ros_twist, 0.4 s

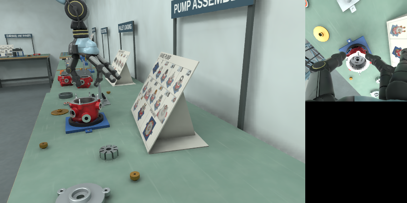R 580 -112 159, 3 -1 -100, 80 -60 3, 56, tips 0 -42 176, 30 125 157, 0 38 178, -30 124 157. Base. Camera 437 -1064 338, 40 87 -28, 90 -42 -2

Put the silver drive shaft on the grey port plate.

twist: {linear: {x: 0.124, y: 0.262, z: 0.006}, angular: {x: 0.01, y: 0.01, z: -0.06}}
gripper: {position: 0.032}
thumb: {thumb_x: 0.000, thumb_y: 0.015, thumb_z: 0.000}
index: {index_x: 0.000, index_y: 0.000, index_z: 0.000}
middle: {middle_x: 0.000, middle_y: -0.020, middle_z: 0.000}
ring: {ring_x: 0.000, ring_y: 0.000, ring_z: 0.000}
cmd_vel: {linear: {x: 0.000, y: 0.000}, angular: {z: 0.000}}
